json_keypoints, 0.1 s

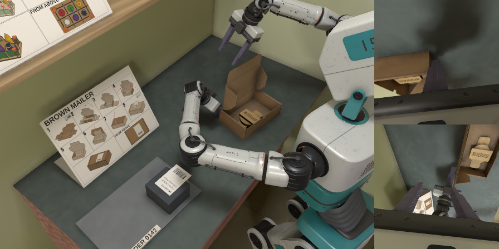R 574 58 322, 25 28 -93, -96 -3 -27, 72. L 557 101 51, 6 -57 -82, 99 10 0, 0. Base. Camera -247 830 1130, 56 -39 -74, -58 -82 0
{"right": {"points": [544.4, 23.9, 432.8, 618.6, 59.3, 333.8, 529.6, 56.3, 309.2]}, "left": {"points": [549.6, 169.8, 148.9, 566.6, 102.4, 50.5, 546.7, 100.4, 50.5]}, "base": [0.0, 0.0, 0.000]}

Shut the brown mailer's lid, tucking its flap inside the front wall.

{"right": {"points": [543.9, 23.1, 424.7, 618.0, 58.5, 325.8, 529.0, 55.5, 301.2]}, "left": {"points": [546.9, 169.3, 147.9, 563.8, 101.9, 49.5, 543.9, 99.9, 49.5]}, "base": [0.0, 0.1, 0.000]}
